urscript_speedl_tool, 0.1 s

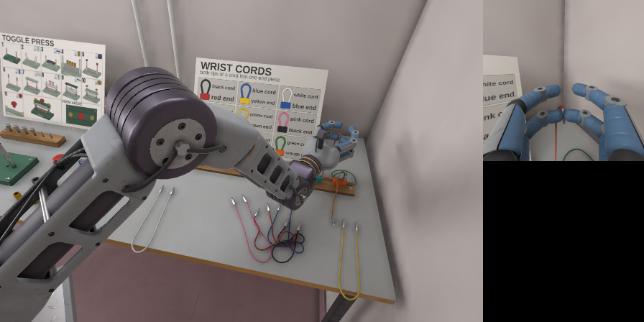R 290 438 609, 67 -14 73, 73 -4 -68, 17, tips 18 -11 141, 18 21 145, -18 9 131, -18 -9 130. Camera 622, 2 67 74, 100 -3 0

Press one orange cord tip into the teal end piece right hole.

speedl(in_tool([-0.167, -0.027, -0.102, -0.02, -0.31, 0.09]), a=5)
rq_move(222)
set_thumb([0.000, 0.000, 0.000])
set_index([0.000, 0.000, 0.000])
set_middle([0.000, 0.000, 0.000])
set_ring([0.000, 0.000, 0.000])
